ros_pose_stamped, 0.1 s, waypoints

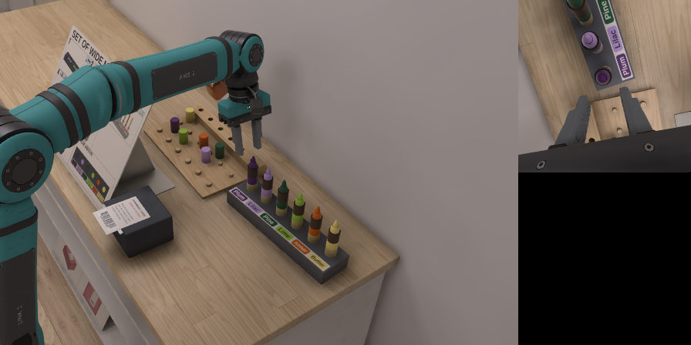R 704 120 149, -1 -22 -98, -100 5 0, 38. Base. Camera 61 -710 971, 48 59 -65, 80 -60 5
pose: {position: {x: 0.7039, y: 0.1199, z: 0.1494}, orientation: {x: 0.684, y: -0.721, z: 0.075, w: 0.080}}
gripper: {position: 0.0380}
base: {forward: 0.0000, left: 0.0000, turn_left: 0.000}

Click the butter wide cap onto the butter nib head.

pose: {position: {x: 0.7156, y: 0.2077, z: 0.1398}, orientation: {x: 0.684, y: -0.721, z: 0.079, w: 0.085}}
gripper: {position: 0.0350}
base: {forward: -0.0002, left: 0.0000, turn_left: 0.000}
